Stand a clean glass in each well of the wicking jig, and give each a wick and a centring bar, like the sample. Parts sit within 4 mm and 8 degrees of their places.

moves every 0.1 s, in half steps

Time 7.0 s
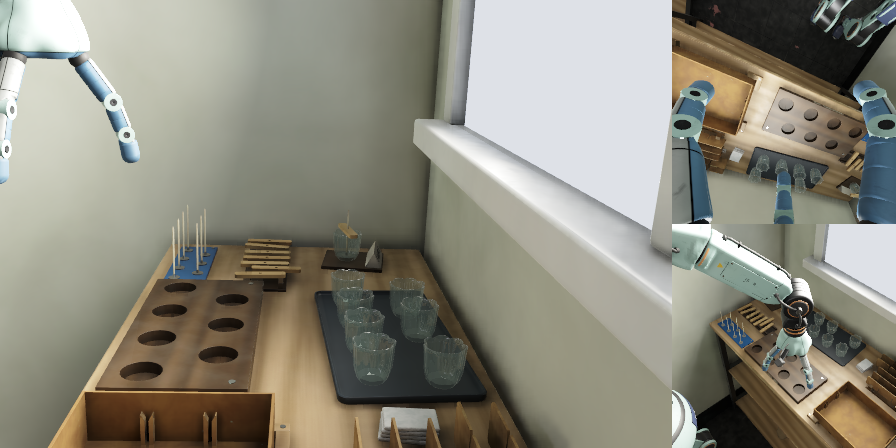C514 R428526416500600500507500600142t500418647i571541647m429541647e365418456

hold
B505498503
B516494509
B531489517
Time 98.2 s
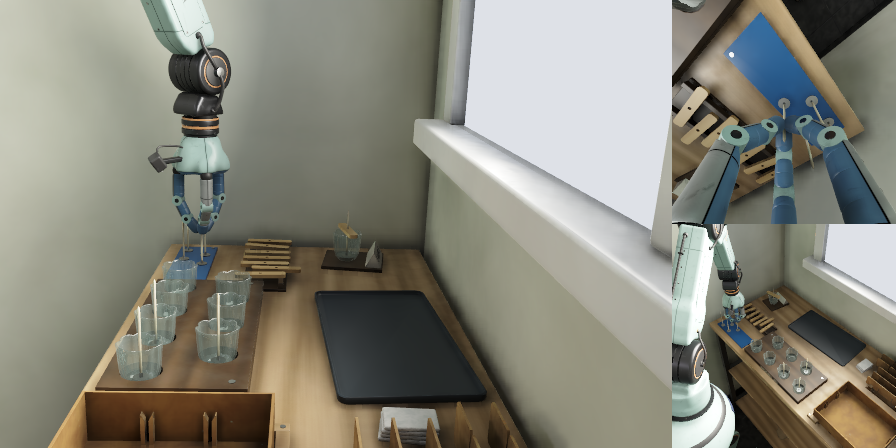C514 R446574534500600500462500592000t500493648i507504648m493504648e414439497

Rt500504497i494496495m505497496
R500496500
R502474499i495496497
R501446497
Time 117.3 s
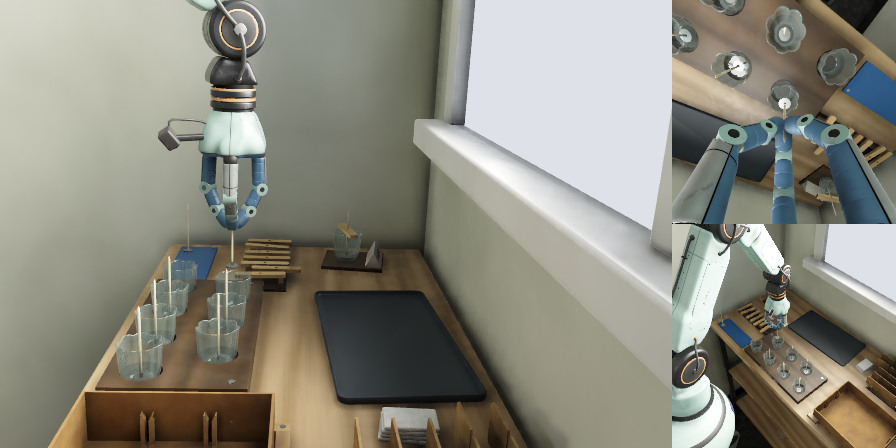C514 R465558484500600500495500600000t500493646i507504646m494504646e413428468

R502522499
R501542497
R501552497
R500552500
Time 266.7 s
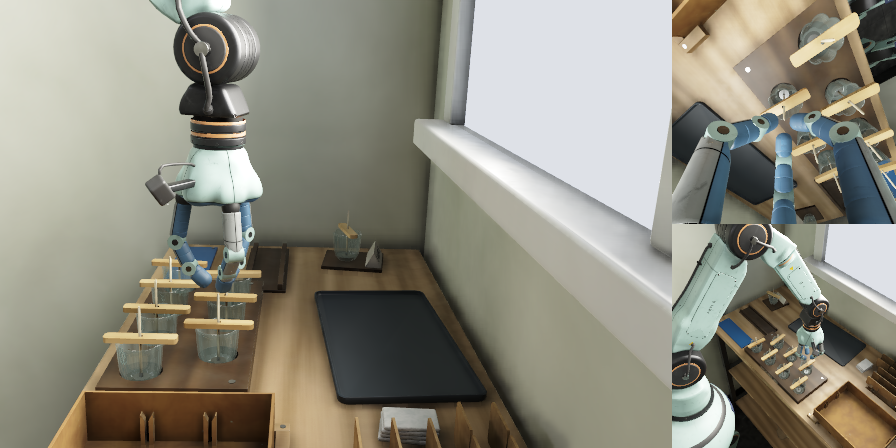C514 R467563439500600500452500588015t500484647i513508646m487507646e417430450

hold
hold
R500518500
R500534500
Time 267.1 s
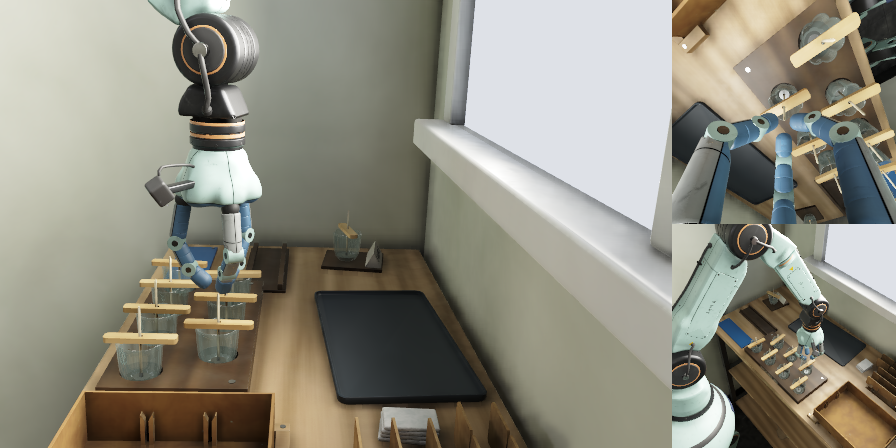C514 R467565439500600500452500588015t500484647i513508646m487507646e418431449

R501538502
R501532502
R498520501
hold
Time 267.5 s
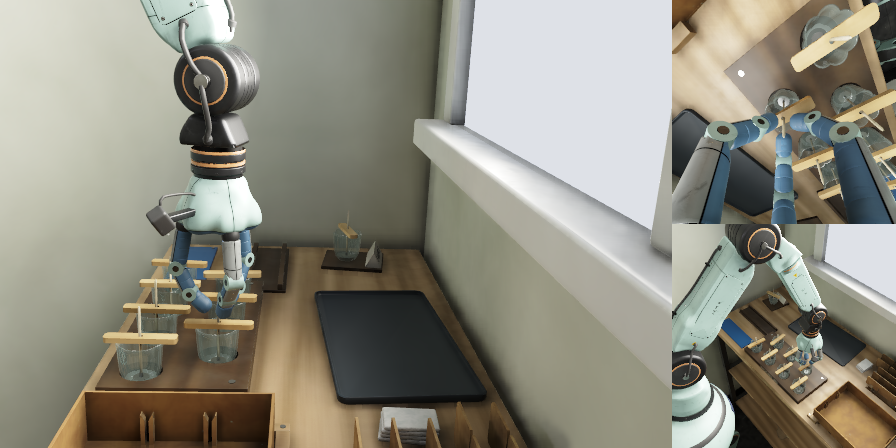C514 R467571439500600500452500588015t500484647i513508646m487507646e422434449

hold
hold
Rt500505500i497498500m504498500
hold
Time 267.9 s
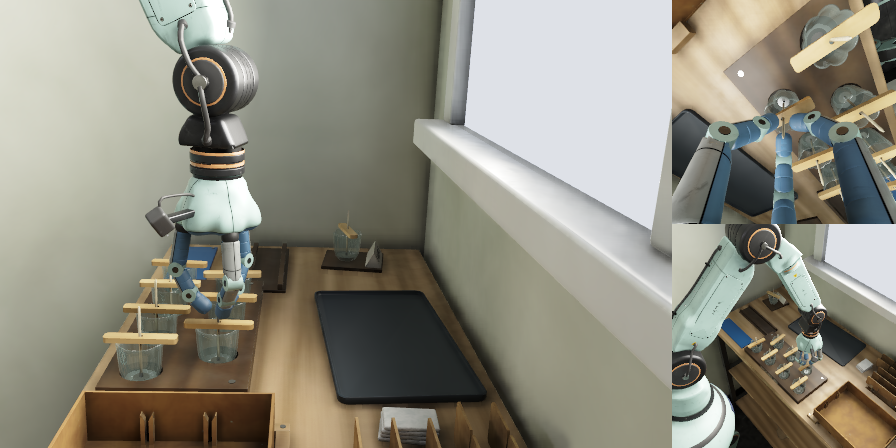C514 R467571439500600500452500588012t500487647i512507646m488507646e422434449

Rt500505500i497498500
Rt500505500i496498500m504498500
Rt500505500i496498500m504498500
Rt500505500i496498500m504498500
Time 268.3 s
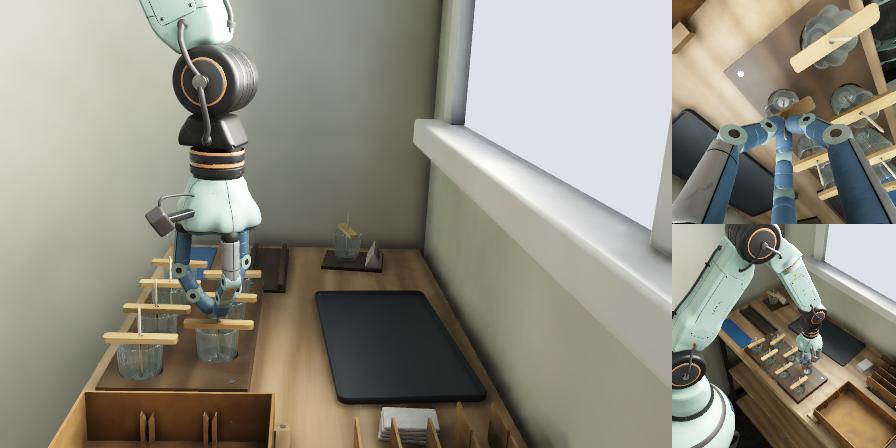C514 R467571439500600500452500588003t500492647i509505646m492505647e422434449

Rt500504500i496497500m504497500
Rt500502499i499499499m502499499
Rt500504497i495497496m506496496
Rt500505497
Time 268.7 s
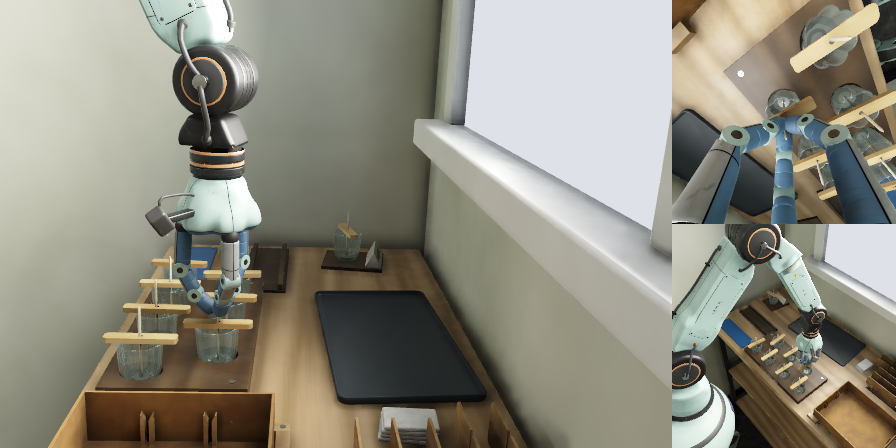C514 R467571439500600500452500588000t500494647i508505646m493504647e422434449

hold
Rm505497497
Rt500504498
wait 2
R500492500
R500486500
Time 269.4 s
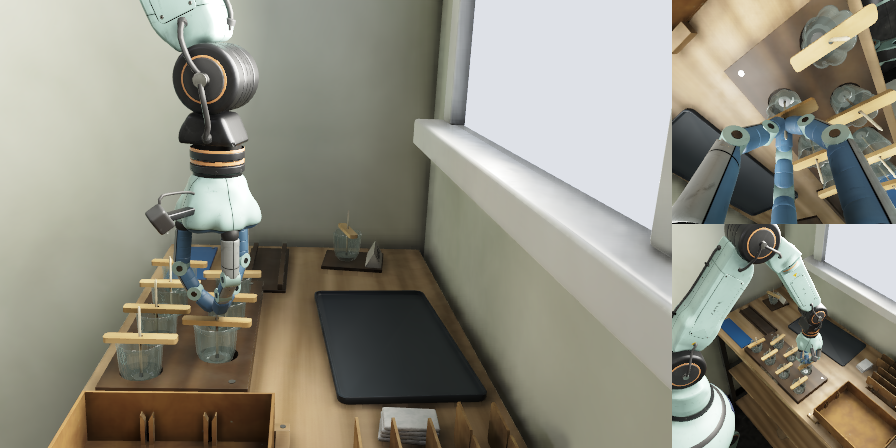C514 R467570439500600500452500588000t500494647i508505646m494504646e422434449

R500488500
hold
hold
hold
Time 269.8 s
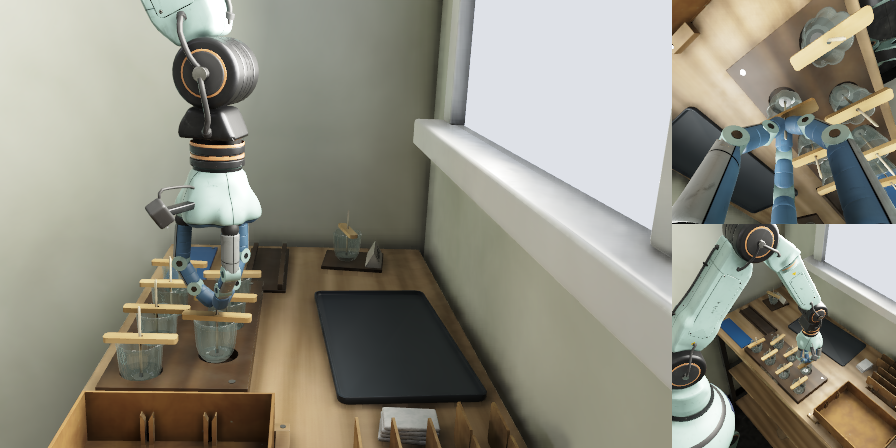C514 R467569439500600500452500588000t500494647i508505646m494504646e421433449

hold
hold
hold
hold
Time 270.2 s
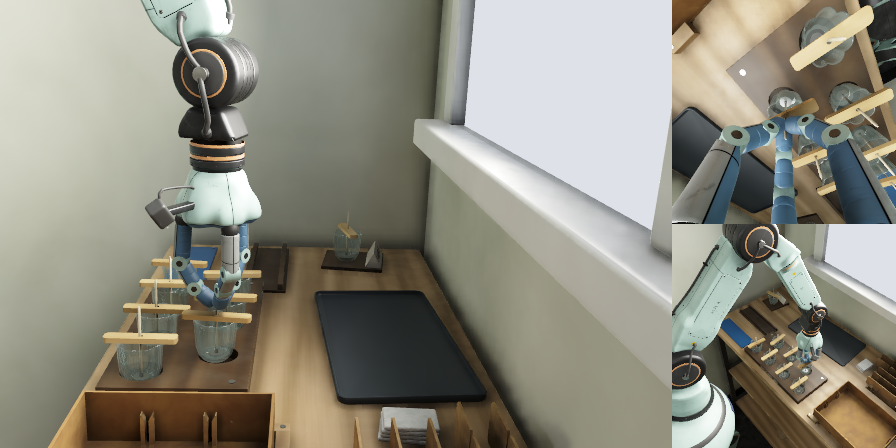C514 R467569439500600500452500588000t500494647i508505646m494504646e421433449

hold
hold
hold
R498506501
